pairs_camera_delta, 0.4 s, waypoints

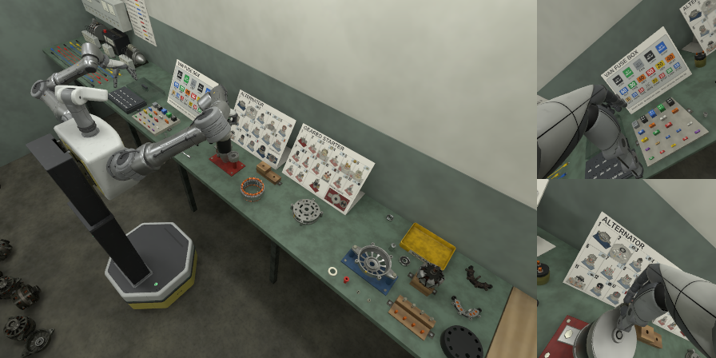R -208 -273 1585, -2 66 76, 77 -48 43, 0, tips 18 40 122, 19 62 124, 7 47 76, -11 44 68. L -816 -556 1721, -1 65 76, -68 55 -49, 104, tips 9 10 133, 25 -112 135, 6 -113 135, -11 -113 131. Base. Camera 1254, 2 -65 -76

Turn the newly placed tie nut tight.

R: position x=-2 y=+0 z=+0 rotation rx=-1.1 ry=+29.6 rz=+34.5 grip=+1 thumb thumb_x=+1 thumb_y=+11 thumb_z=-4 index index_x=+1 index_y=-10 index_z=-5 middle middle_x=+0 middle_y=+0 middle_z=-5 ring ring_x=+0 ring_y=+1 ring_z=-5 | L: position x=-1 y=+0 z=+1 rotation rx=-0.2 ry=-0.1 rz=+0.1 | base forward=+0 left=+0 turn_left=+0.0
